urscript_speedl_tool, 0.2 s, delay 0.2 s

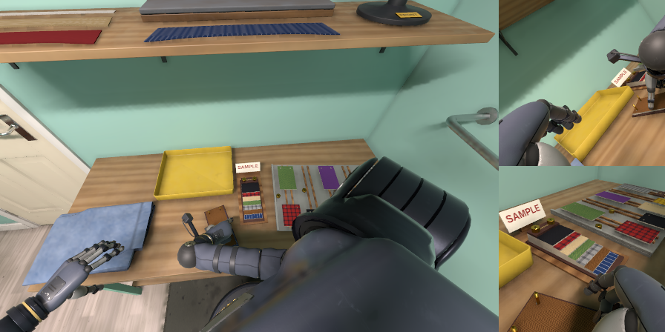R -121 754 290, -20 84 51, 92 -1 38, 63, tips 15 -6 124, 15 99 125, 6 44 74, -10 40 65, -22 39 58. L -400 604 104, 22 87 44, -40 50 -77, 96, tips 15 12 123, 21 -106 124, 4 -106 125, -13 -107 122, -28 -104 102. Base. Head -42 52. Camera 795, 0 79 62, 100 0 0

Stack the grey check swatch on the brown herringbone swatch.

speedl(in_tool([0.027, 0.222, -0.069, -0.07, 0.01, 0.11]), a=5) # right
rq_move(91) # right
set_thumb([0.000, 0.000, 0.000]) # right
set_index([0.000, 0.000, 0.000]) # right
set_middle([0.000, 0.000, 0.000]) # right
set_ring([0.000, 0.000, 0.000]) # right
set_little([0.000, 0.000, 0.000]) # right
speedl(in_tool([0.000, 0.000, 0.000, 0.00, 0.00, 0.00]), a=5) # left
rq_move(0) # left
set_thumb([0.000, 0.000, 0.000]) # left
set_index([0.000, 0.000, 0.000]) # left
set_middle([0.000, 0.000, 0.000]) # left
set_ring([0.000, 0.000, 0.000]) # left
set_little([0.000, 0.000, 0.000]) # left
set_base([0.000, 0.000, 0.00])
set_head([0.00, 0.00])
